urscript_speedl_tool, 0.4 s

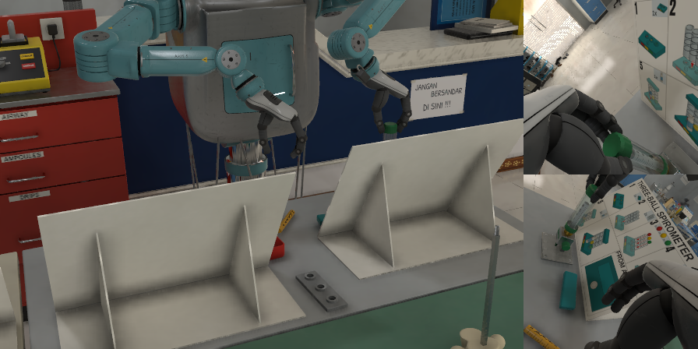R 28 496 1356, 0 100 0, 94 0 -35, 48, tips 15 15 124, 24 78 126, 7 78 125. L 280 475 1428, -1 100 1, -96 -1 -28, 24, tips 15 -27 124, 24 -66 125, 6 -66 125. Base. Camera 684, -1 38 93, 100 3 0

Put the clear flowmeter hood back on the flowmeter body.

speedl(in_tool([0.000, 0.000, 0.000, 0.00, 0.00, 0.00]), a=5) # right
rq_move(127) # right
set_thumb([0.000, 0.000, 0.000]) # right
set_index([0.000, 0.000, 0.000]) # right
set_middle([0.000, 0.000, 0.000]) # right
speedl(in_tool([-0.001, 0.000, 0.022, 0.00, 0.00, 0.00]), a=5) # left
rq_move(230) # left
set_thumb([0.000, 0.000, 0.000]) # left
set_index([0.000, 0.000, 0.000]) # left
set_middle([0.000, 0.000, 0.000]) # left
set_base([0.000, 0.000, 0.000])
